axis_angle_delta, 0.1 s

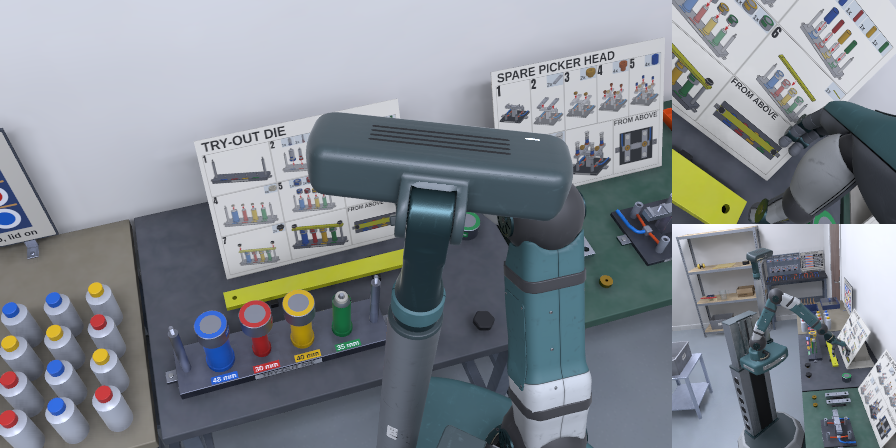R 454 366 99, 0 -1 -100, 75 66 0, 68, tips 15 5 124, 21 88 125, 4 89 126. Base. Camera -392 78 1166, 56 30 -77, 46 -89 -1

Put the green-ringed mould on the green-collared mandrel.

position: 4.2 -3.4 -1.5; rotation: 0.00 0.00 -1.00 5.5; gripper: 6.9; thumb: 0.0 0.0 0.0; index: 0.0 0.0 0.0; middle: 0.0 0.0 0.0
base: 0.0 0.0 0.0
